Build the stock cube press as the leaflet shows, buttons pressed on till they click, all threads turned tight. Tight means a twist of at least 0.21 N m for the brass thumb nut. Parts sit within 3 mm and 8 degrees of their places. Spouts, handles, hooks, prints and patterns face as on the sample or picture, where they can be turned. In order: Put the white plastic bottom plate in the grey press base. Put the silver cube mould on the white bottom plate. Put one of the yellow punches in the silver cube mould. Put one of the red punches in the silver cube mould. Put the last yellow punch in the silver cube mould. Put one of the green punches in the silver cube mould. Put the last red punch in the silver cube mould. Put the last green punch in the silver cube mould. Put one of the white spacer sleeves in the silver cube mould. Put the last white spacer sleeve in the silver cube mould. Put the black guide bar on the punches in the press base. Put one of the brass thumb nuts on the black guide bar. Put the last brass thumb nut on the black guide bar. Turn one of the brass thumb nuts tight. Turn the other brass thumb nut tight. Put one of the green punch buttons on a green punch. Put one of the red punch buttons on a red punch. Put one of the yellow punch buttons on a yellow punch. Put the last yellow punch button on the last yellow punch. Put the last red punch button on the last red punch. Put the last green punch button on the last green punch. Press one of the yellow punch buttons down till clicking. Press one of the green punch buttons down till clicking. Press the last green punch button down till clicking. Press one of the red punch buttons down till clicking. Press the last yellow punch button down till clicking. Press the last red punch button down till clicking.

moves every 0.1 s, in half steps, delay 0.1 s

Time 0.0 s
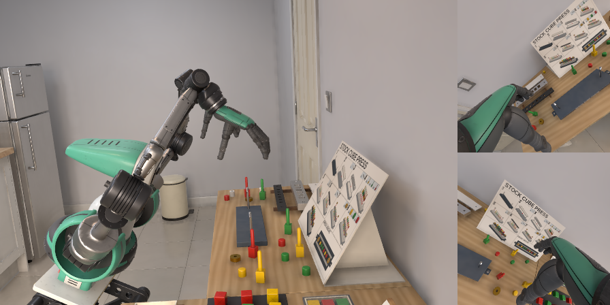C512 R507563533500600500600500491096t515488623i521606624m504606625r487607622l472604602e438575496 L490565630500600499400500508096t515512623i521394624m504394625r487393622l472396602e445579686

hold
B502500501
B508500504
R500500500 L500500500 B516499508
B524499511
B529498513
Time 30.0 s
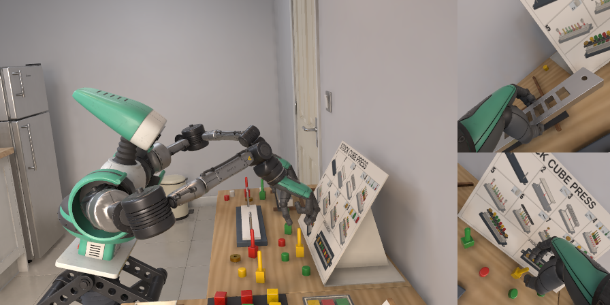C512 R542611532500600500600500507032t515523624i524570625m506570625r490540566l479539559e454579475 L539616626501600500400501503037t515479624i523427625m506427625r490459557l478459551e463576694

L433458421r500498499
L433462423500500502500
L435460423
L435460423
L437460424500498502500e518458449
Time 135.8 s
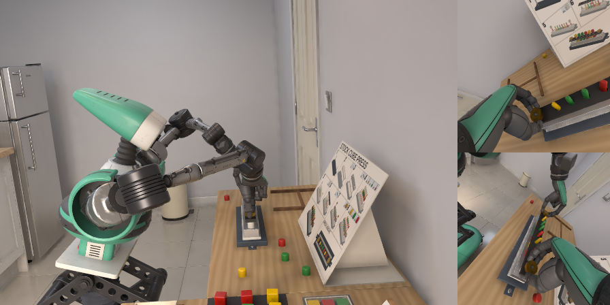C512 R511612560499600499528501596021t515528624i525563626m506565626r490540559l479540553e449565476 L511612624500600500400500501022t515472624i524436625m506436625r490459558l478460553e448566702

R500500498500604498500 L498498500500602500500
R500500498500598498500r500501498l500501499e476478499 L500498500500596500500
R500498496500598498500e500494504 L500498500500594500500r500499499l500499499e490526512
R500498496500602498500e526504513 L500498500498596502500
R500498498500604498500t500514496r499502499l500501499e545496530 L500498498500600502500
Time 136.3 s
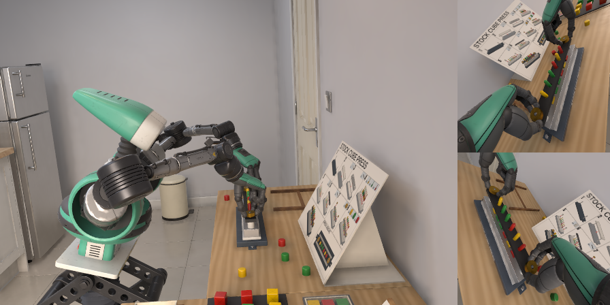C512 R511612560500600500592500540021t516528624i524564625m506565625r490541556l478541552e445562476 L511612625501600501436500577021t515472624i524435625m506436625r490458556l478458551e443576708

R500498498498608500500 L498498498500606502500
R500498498500612500500 L498498498500610502500
R500498498498616498500 L498498498498612502500
R500498498498616498500e548450600 L498498498498612500500e572500447
R500498498500614500500 L498498498500610500500
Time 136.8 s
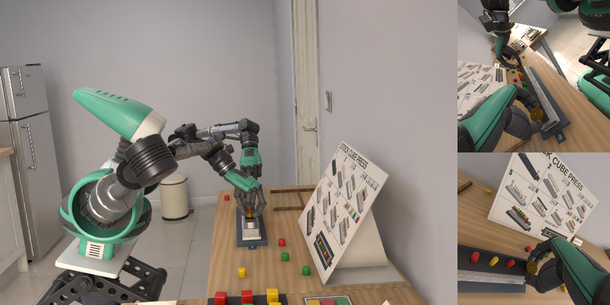C512 R511613560500600500584500446021t515528624i524563625m506565625r490543556l478542551e458551495 L511612625501600500524500597022t515472624i524435625m506436625r490458556l478458551e457578699

R498498498500614500500e534468597 L498498498500610500500t500486496i498508498m500507497r500499500
R498498498500614500500e530476593 L498498498500610500500t500489498i498506499m501505498e567492424
R498496498498610500500 L498496500500608500500t500487497i498507498m501506498e557486424
R498498498498600500500e519494569 L498496500502600500500t500485496i499508498
R498498498500590500500e510490558 L498498498502590500500t500488497i499506498m500505498e530470437
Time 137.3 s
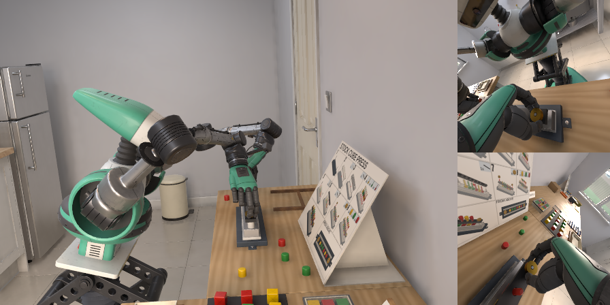C512 R511613560500600500504500400021t514527624i524562625m506564625r490543556l478542551e466547516 L511612624500600499593500538022t515473624i523435625m507436625r490457556l478458551e473576682

R498496500500562498500 L498498500502560498500e512460460
R496496500500528498500 L498496500500526498500t500489497
R496498500500506500500 L498498500500506500500
R498496500
hold
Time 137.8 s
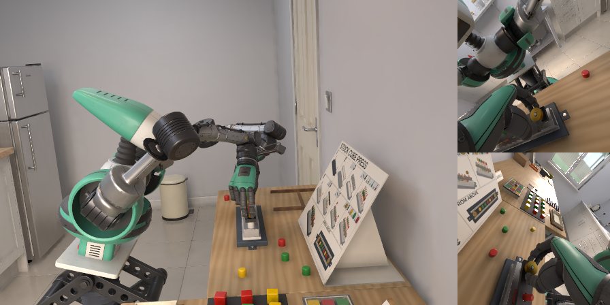C512 R511613560500600500475500403021t514527624i524562625m506565625r490543556l478542551e466546521 L511612624500600500599500511022t515473624i523435625m507436625r490457556l478458551e474571676

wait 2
L498496500
L496494500
hold
Lt500487497
Lt500485496i499507498m500506497
Lt500484495i499508498m500507497
R498496500500498500500t501510498i499496499m500495498 Lt500490498i500505499m500504499
R496496500500496500500t500502500i500499500m500499500 L496496500500496500500t500498500i500501500m500501500
R496496500500492500500t500499500i500501500m500501500 L496494500500490500500t500501500i500499500m500499500
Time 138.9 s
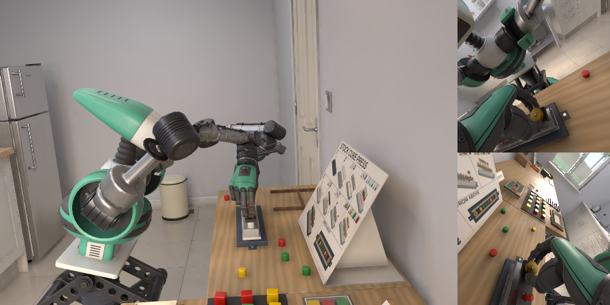C512 R511613560500600500477500403022t514527624i524563625m506565626r490543556l478542551e466546521 L511612624500600500599500512023t515474625i524435626m507436626r490457556l478458551e474571676

R498496500500484500500t500499500i500501500m500502500 L498496500500484500500t500501500i499498500m500498500
R498496500500466500500t499498500i500502500m500502500 L498496500500466500500t500501500i500497500m500497500
R498496500500432500500t500498500i500502500m500503500e494496490 L498496502500432500500t500502500i500497500m500497500e472498543
R498496500500402500500t500497500i500503500m500503500 L498494502500404500500t500503500i500496500m500496500
R498494500502388500500e463492427 L498494502500392500500m500496500r500500501l500500501e443498574
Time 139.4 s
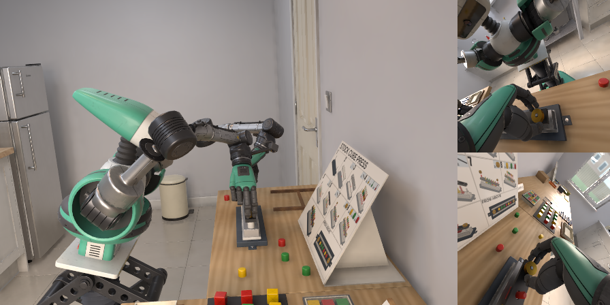C512 R511612560500600500522500402029t514523624i524566625m506569626r490543556l478542551e463545514 L511611625500600500584500554031t514477625i523431626m507431626r490457556l478458551e469571684

R498494500502386500500t500499500i500504500m500502500r500499502l500499501e465510409 L498496500500390500500t501501500r500502503l501502504
R498496500500386500500t500501500r500498506l501498505e476540397 L500496498500390500500t501499500l500501503
R498498500500386500500r500499505l500499503e480568385 L500496500500388498500r500502506l501502505
R500498498500388500500r500499503l501498505 L500498500500388498500l500500503
R500498498500388500500r500500502l501499504 L498498500500390498500l500500503
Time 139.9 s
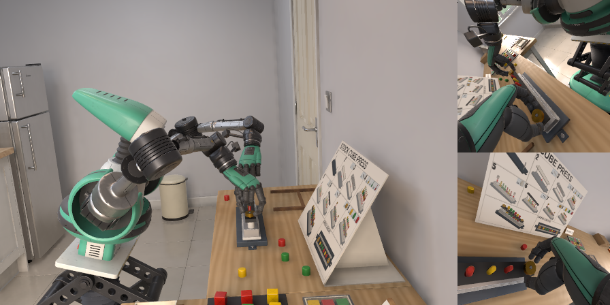C512 R511611560500600500594500466032t514523624i524570625m506571626r490541561l478540555e456555489 L511611625500600501503499600033t515477625i523430626m507429626r490460562l478460556e452571701

R498500500500388500500r500500502e453566414 L498500500500390500500r500500502l500500502e435494536
R498500498502388500500r500500502 L498498500498392498500r500500502
R500500498502392502500r500500502l500500502 L500498500498394498500r500500502
R502500498502394502500r500500502e481548467 L500498500500398500500r500500502l501500501e490500506
R502500500502394502500r500500502 L500500500500398500500e514502495
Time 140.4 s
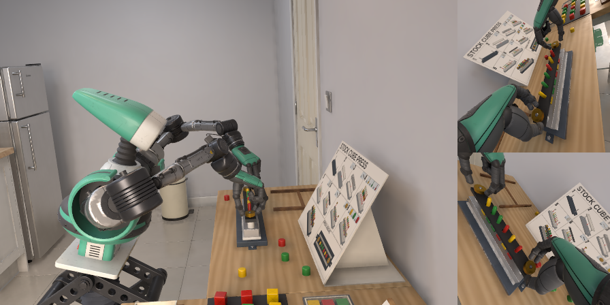C512 R510611559500600499582501558032t514523624i524570625m506571626r490541564l479539559e447570473 L511610625500600500422500562033t515477625i523430626m507429626r490460565l478460559e440570707

R502500500502394502500 L500500500500394500500e533488479
R502500500502390502500r500499501 L500500500500392500500l500501501
R500500500502388502500 L500500498502390500500
R500500500502386502500e563514540 L502500500502388500500
R500500500500386502500 L502498500502388500500
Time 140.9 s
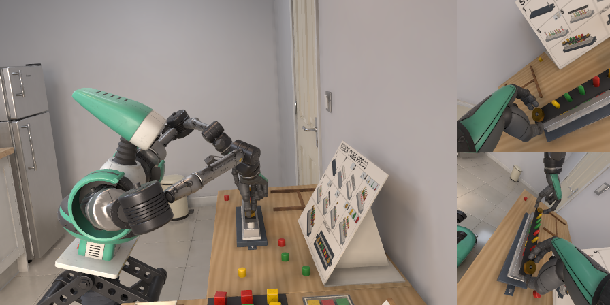C512 R511611559500600499500501600032t514523624i524570625m506571626r490540566l479539560e456577477 L511610624501600499404500474033t515477625i523430626m507429626r490460566l479461560e451561697

R502500502500386500500 L500498500502388502500
R500500502500386500500e571504577 L498500500502390502500e550448402
R500502502500386502500e565494585 L498502500502390502500
R498502500500386502500e555486586 L498502500502390502500
R500504502498396500500 L498504500502398502500e531480423
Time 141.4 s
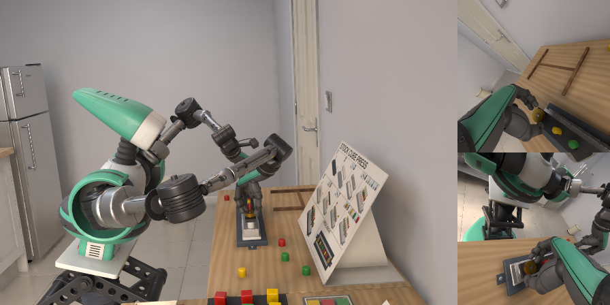C512 R510612559500600501416500554032t514523624i524570625m506571626r490540566l479539560e473577496 L511611624501600499467499406033t515477625i523430626m507429626r490460566l479461560e463551675

R500502502498406500500e529474571 L500502500502408502500e519478433
R498502500498426500500e512452556 L498500498502430500500
R498500498498460500500 L498500498500462500500
hold
hold
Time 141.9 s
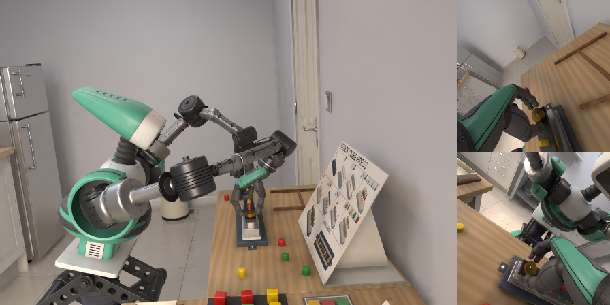C512 R510612559500600500400500506032t514523624i524570625m506571626r490540566l479539560e476570507 L511611624500600500516500401033t515477625i523430626m507429626r490460566l479461560e466548665

R502500500498500498500 L500500500
hold
hold
R498498500
hold
L500500500
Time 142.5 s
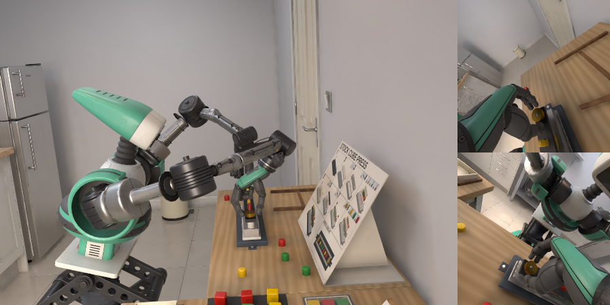C512 R511612559501600499400501506032t514523624i524570625m506571626r490540566l479539560e476570507 L511611624500600500516500401033t515477625i523430626m507429626r490460566l479461560e466548665

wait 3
R500500500500502500500t501505500i500495500m500494499 L500502500500502500500t500494500i500505500m500506500
R500502500500506500500 L500502500500506500500
R500502500502508502500t500505500i499495500m500494500 L500502500500508500500t500494500i500506500m500506500
R498500500502508502500t500499500i499495500m501500500 L500502500500508500500t500500499i500506500m500506500
R498500500500512500500t500499500i500495500 L500502500500512500500t500497499i500502499m500502499
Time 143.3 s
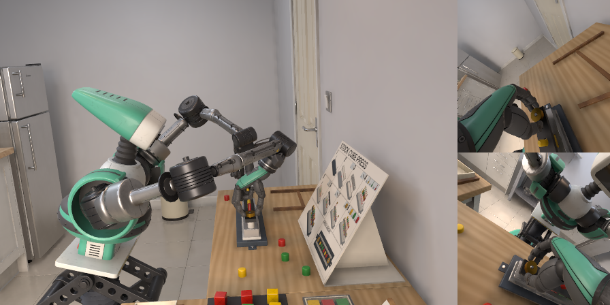C512 R511612559500600500400500510024t515527625i524565625m506566626r490540566l479539560e476571506 L511612624500600500512500401024t515474625i523434626m507434626r490460566l479461560e466548666

R500500502498522500500t501506499i500499500m500497499l500500499e492494488 L500500500500522500500t500490497i500504498m499503498r500500499l500499499
R500500502500556500500t501513497i499497498m499494498r500500498l500500497 L500500500500554500500t501483496i499506498m499505497r500500497l501500497
R500500500500590498500r500500497l501500497e466496437 L500500500500588500500t501483495i499507498m499506497l501500497e470496549
R500500500500610498500t501512497i499495498r500500497 L500498500500606500500t501487497i499506499m500505499r500500497l501500497
R498498500500612500500t501512497i499494499m500493498r500500497l501501497e439490418 L500498500498610498500t501485496i499507498m500505498r500500497l501500497
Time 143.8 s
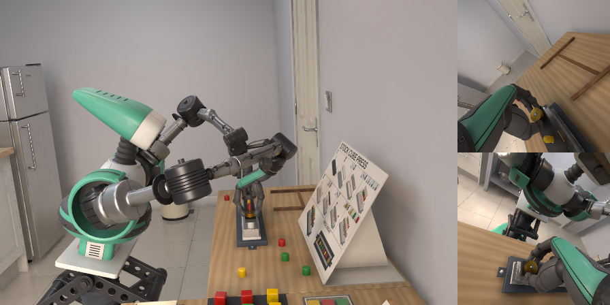C512 R511613559500600499416501554022t515528624i524564625m506566625r490540564l479539557e470570495 L511612624500600500467500406021t515472624i524435625m506436625r490460563l479461557e461548675

R500498500502614500500t501514496i499493498r500500497 L500500500498610500500t501484496i499508498m500506498e462544597
R500498500502614500500t502515496m500492497r500500497l500500498 L500500502500610500500t501482495i499509497m500507497r500500497l500500498
R500500500500614498500t502517495i499493498r500500497l500500498 L500498502500608500500l500500498
R500500500500612498500l500500498e426484447 L500498500500608500500r499500497l500500498
R500498500500612498500m500491497r500501497l500501498 L500500500500608500500l500499498
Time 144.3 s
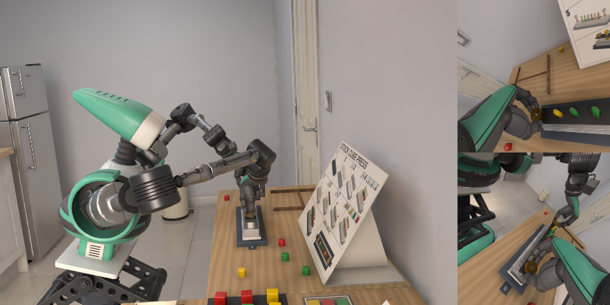C512 R510613560500600499499501600021t515529624i524564625m506565625r490540559l479540554e452567478 L511612624500600500404500473021t515472624i524435625m506436625r491460559l479461553e450562698

R502498500502610500500l500501498e439462480 L500498500498606500500
R502500498502604500500e454464492 L500500500498600500500r500499499l500499499
R500500498500598500500e478478499 L500498500498596500500
R500500498498596500500t501516495r500502499l500501499e504494506 L500498500500596498500
R500500498500600500500e525500515 L500498498500598498500t501483495r500499499l500499499
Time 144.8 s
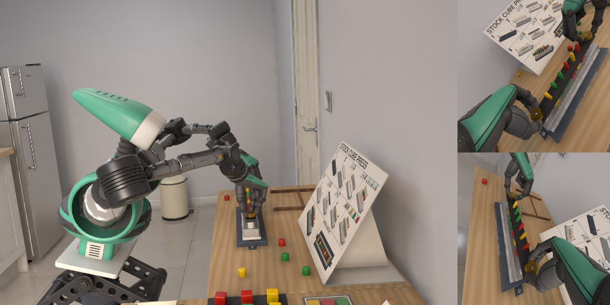C512 R510613560500600500578500562021t515529624i524564625m506565625r490541557l478541551e443561475 L511612625500600500418500558021t515471624i524435625m506436625r490459557l479460552e442574708

R500500498500606498500e545498530 L500498498500600500500
R502498498500610498500 L500498498500604500500
R502498498500612500500 L500498500500610500500r500498499l500499500e553500470
R502498498500614500500 L498498500498612500500
R500498498498616500500 L498498498498612500500
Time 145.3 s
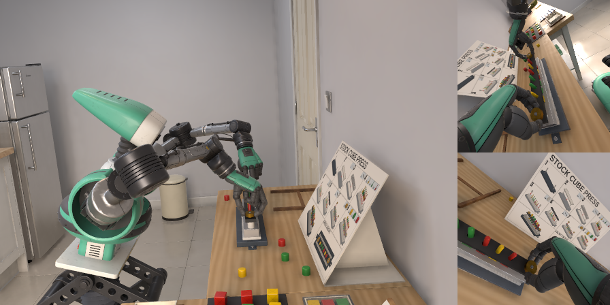C512 R511612560500600501597500474021t516528624i524564625m506565625r490542556l478542551e455553489 L511612625501600501495499600021t515471624i524434625m506435625r490458556l478458551e453576702

R500498498498616500500e548464602 L498498498500610500500e574498437
R500498498500614500500e536468601 L498498498500610500500t501485496
R498498498500614500500 L498498498500610500500t501487497i499509498m501506498
R498498498500610500500e529492579 L498498498500608500500t500488497i499508498e557488424
R498498498500602502500e524498565 L498498500502600500500t501485496
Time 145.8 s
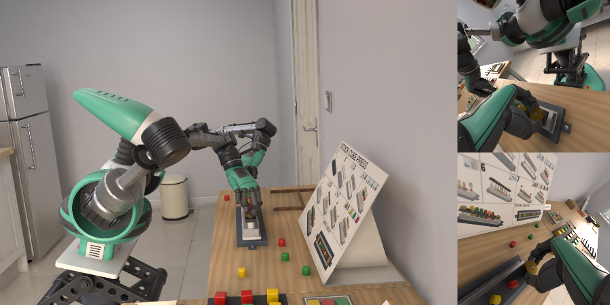C512 R511613560501600500530500405021t515528624i524563625m506564625r490542556l478542551e465547513 L511612625500600499579500561022t515472624i524435625m506436625r490457556l478458551e470576685

R498498500500592500500e510492558 L498498500502590500500t501487496m500505498e530474439
R498498500500564500500 L498498500502560500500t501488497e516474459
L498498500502528500500
L498498502500506498500
hold
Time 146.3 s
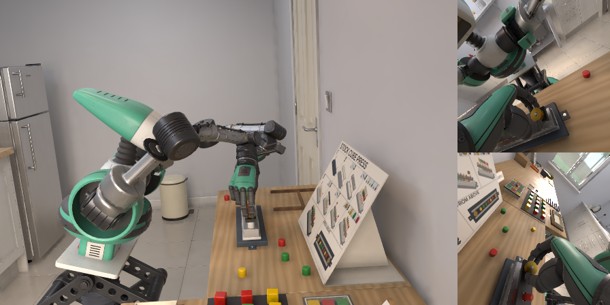C512 R511613560500600500476500403021t515528624i524563625m506565625r490542556l478542551e466546521 L511612624500600500599500511022t515472624i524435625m507435625r490457556l478458551e474571676

Lt500487496
Rt500515496i499495498m500493497 Lt501488497i499507498
R498496500500498500500t500506499i500498499m500497499 L498498500500498500500t500495499i499503499m500502499
R498496500500494500500t500499500i500501500m500501500 L498496500500494500500t500501500i500499500m500499500
R498496500500488500500t500499500i500501500m500501500 L498496500500486500500t500501500
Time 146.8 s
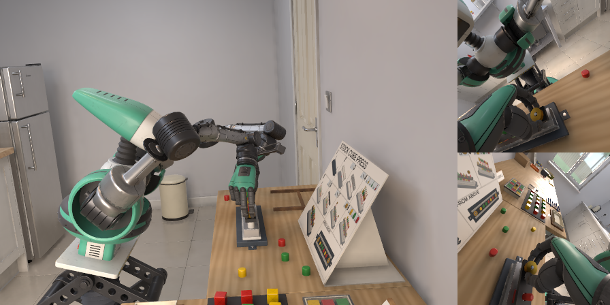C512 R511613560500600500477500403022t515527624i524564625m507565625r490542556l478542551e466546521 L511612624501600500599499512023t515473625i524435625m507435625r490457556l478458551e474571676

R498496500500478500500t500499500i500502500m500502500 L498496500500478500500t500502500i500498500m500498500
R498496500500448500500t500498500i500502500m500502500 L498496502500450500500t501502500i500498500m500498500e483500531
R498496500502414500500t500496500i500504500m500504500 L498496502500416500500t501504500i500496500m500496500
R498494500502394500500e464488437 L498494502500396500500r500501501l500500501e449496570
R498496500500388500500i500503500m500503500r500499501l500499501 L498496500500390500500t500502500r500502504l501502503
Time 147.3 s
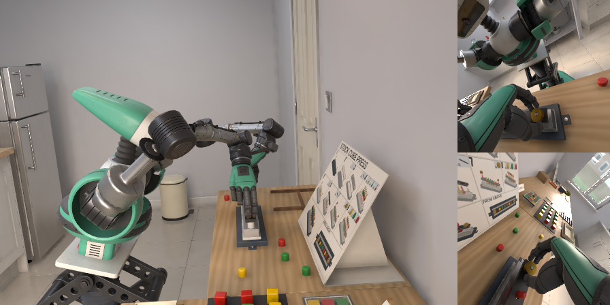C512 R511612560500600501522501403030t515523624i524568625m506569625r490542556l478542551e462544512 L511612625501600500584499554031t515477625i524431625m507431625r490457556l478458551e468571686

R498496500500386500500t500501500r500497503e472528405 L500496500500390500500l501503504e431498573
R500496500500386500500t500501500i500502500r500498506l501498505e482558387 L500496500498388500500t500499500r500501506l500501503
R500498498500388500500l501499504 L500496498498388498500r500501505l500500502
R498498498500388500500r500500503l501499506 L498498498500390498500r500501504l500500502
R498500500502388500500r500500502 L498500500500390500500
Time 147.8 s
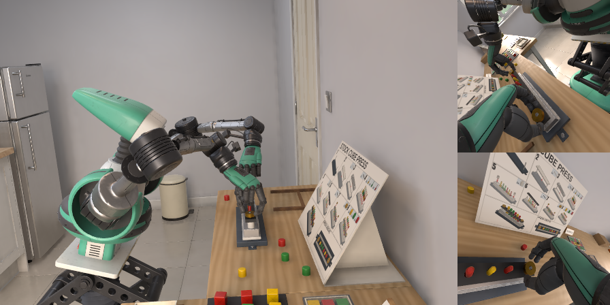C512 R511611560500600500594500466033t515523624i524571625m507571625r490540562l479540555e455556487 L511611625501600501503499600033t515477625i524430625m507430625r490460563l478460555e450571702

R498500500502388500500r500500502l500499503 L498498500500390500500r500500502l500500502e439490530
R500500498502390500500r500500502 L500498500500392498500
R500500498502394500500r500500502l500500501e474552457 L498498498500396498500l500500502e474494509
R502500498502396502500 L498498498500398498500l501501502e500502502
R502500500502394502500r500500502 L500500500500396500500
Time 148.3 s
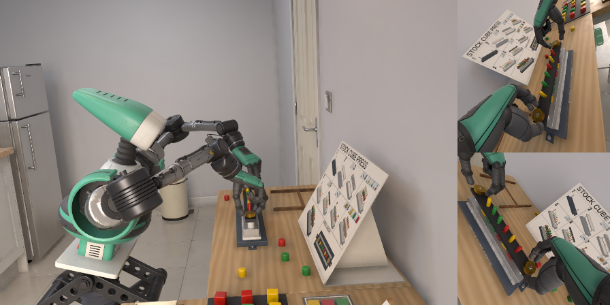C512 R510611560500600499582500557033t515523624i524571625m507571625r490540565l479539559e447571473 L511611624500600501422500562032t515477625i524430625m507430625r490460566l478460558e441570707

R502502500502390502500 L502500500500394500500e537474471
R502500500502388500500 L502500500500392500500
R502500500502386500500 L500500500500390500500
R500500500500386502500e568510551 L500498500502388500500
R500500500500386502500 L500500500502388500500
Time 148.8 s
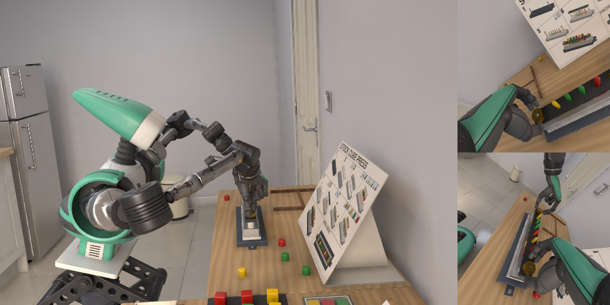C512 R511611559500600500499500600033t515523624i524571625m507571625r490540566l479539559e458577479 L511611625501600499403500474032t515477625i524430625m507430625r490460566l479461559e452560695

R500498502500386500500e571502573 L500500498502388502500e556446402
R500502502500386502500 L498502500502388502500e548454402
R500502502500386502500e561494586 L498502500502388502500
R500504500500390500500e549490584 L498502500502396502500e533476417
R500502502498400500500 L498504500502406502500e523478427
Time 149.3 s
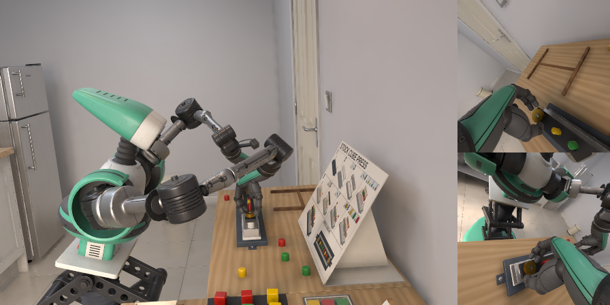C512 R511612559500600501416499554033t515523624i524571625m507571625r490540566l479539559e474577498 L511611624501600499467500406032t515477625i524430625m507430625r490460566l479461559e464550673

R498502502496412500500e519456567 L498500500502416502500e514482441
R498502500496444500500e504450544 L498500498500444500500
R500498498498476498500
L498500500500496500500
hold
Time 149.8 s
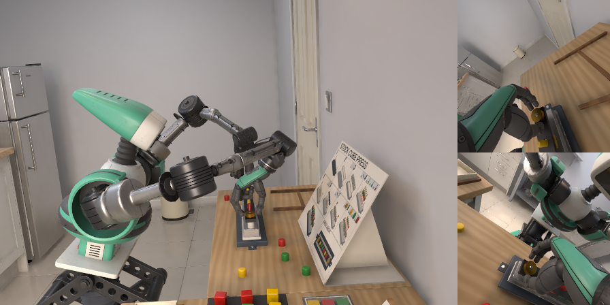C512 R511612560500600500400500505033t515523624i524571625m507571625r490540566l479539559e476570507 L511612624501600500516500401032t515477625i524430625m507430625r490460566l479461559e466548665

Rt500502500i500499500m500497500 Lt500497500i500502500m500502500
R498500500500504500500t500505500i500496500m500495500 L500500500500504500500t500494500i500505500m500505500
R498502500500506500500m500495500 L500502500500506500500
R500502500500508500500t500505500i500496500m500494500 L500502500500508500500t500499500i500505500m500505500
R500500500500508500500t500499500i500496501m500494500 L500502500500508500500i500505500m500505500e496496502
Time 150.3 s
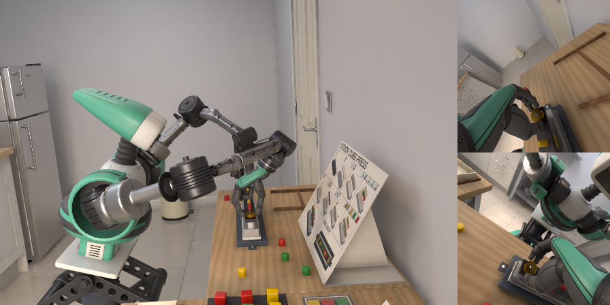C512 R511612559500600500400500508026t515526625i524567625m506566626r490540566l479539559e476571506 L511612624501600500514500401025t515474625i524434625m507434625r490460566l479461559e466548665

R500500500500512500500m500499500 L500500500500512500500t500493498i499503499m499503499e494494504
R500500500500520500500i499495500 L500500500500520500500t502476493i498509497m499509496r500500498l500500498
R500500500500552500500i499493500e483496465 L500500500498552500500t504462484i497516494m499515492r500500497
R500500500500588500500t501515496i499492497m499491496r500501499l500500499 L500500500498584500500t505459480i497520492m499517491l501500497
R500498500500610498500t503530490i498485494m499483493r500500497l500500497e451492422 L500498500500604500500i497521492m499518491r500500497
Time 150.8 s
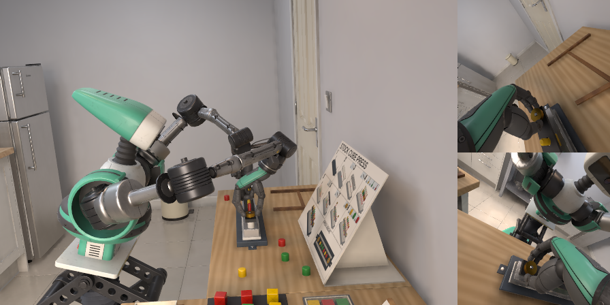C512 R511613559500600500406500535024t515525624i524563627m507566626r490540566l479539559e473570499 L511612624500600499486499401020t515471624i523435625m506436625r490460564l479461558e462547671

R502500500500614500500t505540481i496479490m499477489l501500497 L500500500500610500500t504460481r500500497l501499497
R502498500500616500500t504539482r500500497e431492417 L500500502500610500500t504461481
R502498500502616498500r500500497l501501498 L500498500498610500500r500500497l500500498e464564603
R502498498502616498500l500500498 L500498500500610500500m501517492l500500498
R504498498502616498500r500500497l500500498e424482447 L502500502500610500500t504461481r499499497l500500498
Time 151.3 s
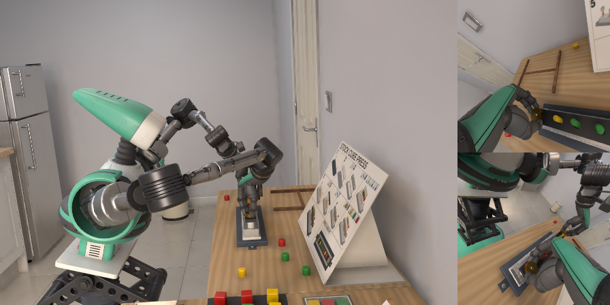C512 R510613560500600499478501597019t515529624i524561625m511565625r491540562l479540555e456568480 L511612624500600500411500454019t516470624i523435625m505437624r491460560l479460554e453559694

R504498498500612498500t506539481i497481492m494477489r500500497l500500498 L502500500500606500500
R502498498500608498500 L500500498498602500500
R504498496502602498500t505538482r499501497l500501498 L500500498498598500500r500499499l500499499
R504498496502596498500t502537482i495481492m505481491e472474499 L500498498500592500500
R502498498500594498500e498488506 L500498498500590500500
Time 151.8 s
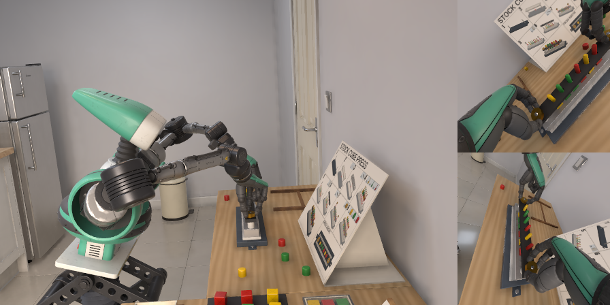C512 R510613560499600500565500576015t518530624i526561625m499559624r490540558l479540552e443561475 L511612625501600500409501541020t515470624i523435625m507436625r490459557l479460552e443574707

R502498498498598498500t501536482m505484492r500501499l500501499e522498513 L500500498500594500500t504461481r500499499l500499499
R502500498498604498500t499529488i496482493m504487493e543498526 L498498498500600500500
R502498498500610500500t498526490i497484494m504488494r500501499l500501499e556482550 L498498498500604500500
R502498498500614500500t499528489i496483494m503486494r500501499 L498498498500608502500
R502498496500616500500t502532486i495482493m501483492r500502499e551442590 L498498498500612502500e566500460
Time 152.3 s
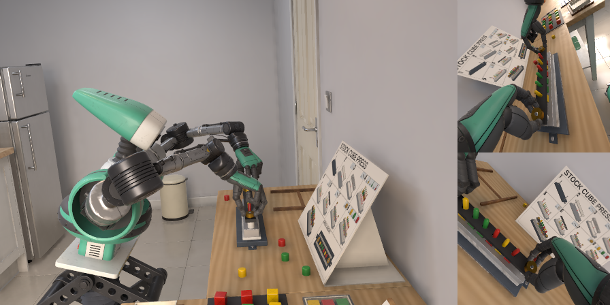C512 R511612560500600501600500497018t514529624i526562625m505563625r490542556l478542551e453558484 L512612625501600500470500595020t516470624i523435625m507437625r490458556l478458551e449578705

R500498496500616500500t506537483i495481492m500480490 L496498498500614500500
R498498494498616500500t508539482i495481492m500479490e544456602 L494498498500614500500e574496439
R498498494498608500500t510539482 L492498498502606500500t499462482i498524491r499499500
R496498494498572500500 L492498500502570502500
R492498494498532502500t514539481m503479489
